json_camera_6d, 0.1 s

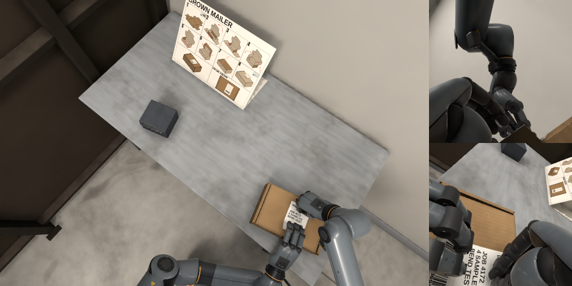R 314 240 905, 8 41 91, -63 -68 36, 0, tips 16 39 123, 24 50 124, 6 50 124, -13 51 121. L 277 299 869, 38 -66 64, -18 63 76, 26, tips 17 -23 124, 25 -66 124, 6 -66 124, -14 -66 121. Base. Camera 1827, 1 -31 -95
{"right": {"position": [0.314, 0.240, 0.905], "rotation": [-0.770, 0.605, -0.205, -0.633, -0.683, 0.363], "gripper": 0.000, "thumb": [0.016, 0.039, 0.123], "index": [0.024, 0.050, 0.124], "middle": [0.006, 0.050, 0.124], "ring": [-0.013, 0.051, 0.121]}, "left": {"position": [0.277, 0.299, 0.869], "rotation": [0.906, 0.406, -0.116, -0.185, 0.628, 0.756], "gripper": 0.026, "thumb": [0.017, -0.023, 0.124], "index": [0.025, -0.066, 0.124], "middle": [0.006, -0.066, 0.124], "ring": [-0.014, -0.066, 0.121]}, "base": [0.000, 0.000, 0.000]}

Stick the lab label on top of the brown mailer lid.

{"right": {"position": [0.315, 0.242, 0.909], "rotation": [-0.770, 0.603, -0.207, -0.633, -0.682, 0.368], "gripper": 0.000, "thumb": [0.016, 0.042, 0.122], "index": [0.024, 0.049, 0.124], "middle": [0.006, 0.050, 0.124], "ring": [-0.013, 0.051, 0.121]}, "left": {"position": [0.277, 0.300, 0.868], "rotation": [0.906, 0.407, -0.116, -0.185, 0.628, 0.756], "gripper": 0.023, "thumb": [0.017, -0.027, 0.124], "index": [0.026, -0.066, 0.124], "middle": [0.006, -0.066, 0.124], "ring": [-0.014, -0.066, 0.121]}, "base": [0.000, 0.000, 0.000]}
